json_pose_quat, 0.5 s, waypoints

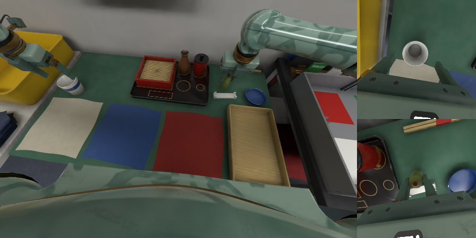R 570 -165 59, 18 1 -98, 0 -100 -1, 33. L 480 502 101, 17 0 -99, 1 -100 0, 102. Base. Head 6 64. Camera 177 6 438, 43 4 -90, 10 -100 0
{"right": {"position": [0.570, -0.165, 0.059], "rotation": [0.006, -0.996, 0.000, -0.090], "gripper": 0.033}, "left": {"position": [0.480, 0.502, 0.101], "rotation": [0.002, 0.996, 0.005, 0.085], "gripper": 0.102}, "base": [0.000, 0.000, 0.000], "head": [0.098, 1.120]}

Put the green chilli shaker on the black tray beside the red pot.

{"right": {"position": [0.567, -0.147, 0.091], "gripper": 0.029}, "head": [0.099, 1.118]}
